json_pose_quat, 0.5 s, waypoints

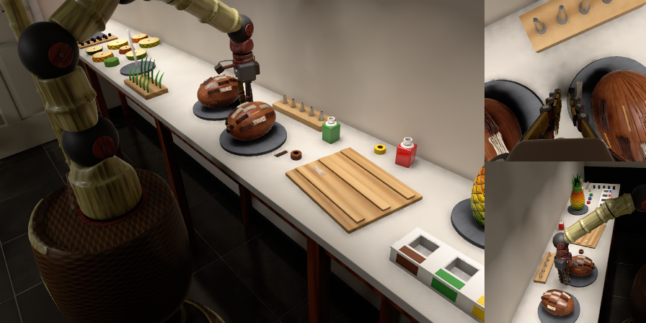R 541 202 891, 0 0 -100, -19 -98 0, 18. Base. Camera 40 -921 1510, 31 77 -55, 89 -44 -11
{"arm": {"position": [0.541, 0.202, 0.891], "rotation": [0.000, -0.996, 0.093, 0.000], "gripper": 0.018}, "base": [0.000, 0.000, 0.000]}

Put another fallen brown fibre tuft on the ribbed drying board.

{"arm": {"position": [0.540, 0.202, 0.886]}}
